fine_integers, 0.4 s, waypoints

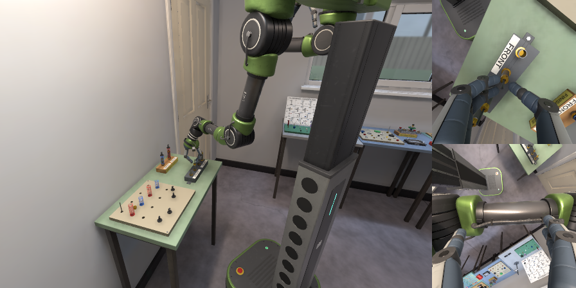R 250 -232 1642, 0 0 -100, 100 0 0, 126, tips 0 -75 146, 12 74 147, -12 74 147. L 533 209 920, -5 -10 -99, 47 88 -11, 14, tips 0 16 145, 12 -15 146, -12 -15 147. Base. Camera -365 775 1537, 70 -57 -43, -63 -78 2
24998,-23196,164235,-22201,-22199,28,12610,0,-7484,14559,1151,7362,14674,-1151,7362,14674,53340,20904,92016,-7504,-30173,1671,1392,0,1617,14546,1151,-1481,14624,-1151,-1489,14656,0,0,0

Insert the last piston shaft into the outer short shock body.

24963,-23210,164188,-22214,-22200,16,12610,0,-7483,14560,1152,7360,14675,-1152,7360,14675,53290,21131,96575,-7507,-30186,1646,1392,0,1623,14549,1151,-1532,14648,-1152,-1459,14658,3,-8,-2
